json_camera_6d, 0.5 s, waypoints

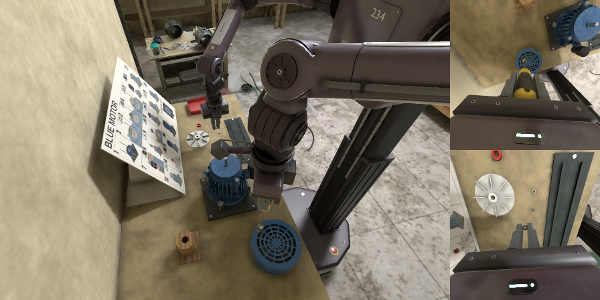R -41 -106 1044, 2 66 75, 95 -25 19, 9. L 82 97 491, 4 65 76, 19 -75 64, 32. Base. Camera 821, -3 -66 -75
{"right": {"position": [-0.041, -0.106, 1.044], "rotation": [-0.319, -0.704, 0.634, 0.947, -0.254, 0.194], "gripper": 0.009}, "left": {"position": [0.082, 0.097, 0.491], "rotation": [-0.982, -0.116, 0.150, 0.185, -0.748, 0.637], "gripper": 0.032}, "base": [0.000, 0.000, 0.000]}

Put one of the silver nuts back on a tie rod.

{"right": {"position": [-0.003, -0.043, 0.864], "rotation": [-0.435, -0.666, 0.606, 0.900, -0.343, 0.269], "gripper": 0.000}, "left": {"position": [0.082, 0.097, 0.490], "rotation": [-0.982, -0.116, 0.149, 0.185, -0.749, 0.637], "gripper": 0.000}, "base": [0.000, 0.000, 0.000]}
